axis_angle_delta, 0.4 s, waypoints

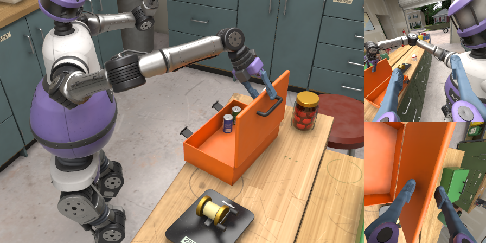R 669 -442 273, 50 -29 -82, 57 -61 56, 42. L 360 79 454, -41 -91 -7, -91 40 10, 100. Camera 285 -1395 976, 10 78 -62, 99 -15 -3

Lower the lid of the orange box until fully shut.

right position: -2.8 2.9 -0.2; rotation: -0.72 -0.70 0.00 2.2; gripper: 2.1
left position: 0.0 0.0 0.0
